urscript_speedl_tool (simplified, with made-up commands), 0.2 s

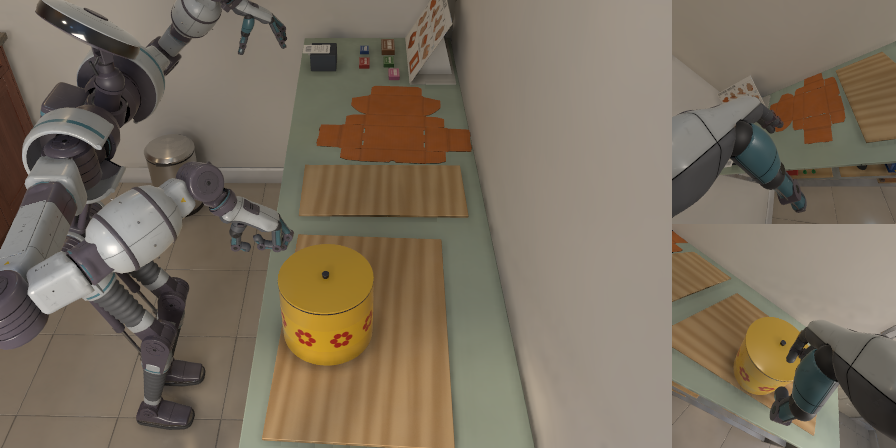R -199 1070 1125, -4 100 0, 100 4 0, 30, tips 24 23 135, 24 93 136, 8 54 92. L -270 1003 2048, 0 100 0, -95 0 -33, 119, tips 21 14 152, 30 -130 154, 6 -130 154. Base. Camera 1373, -1 66 75, 100 2 0

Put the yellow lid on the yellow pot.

halt
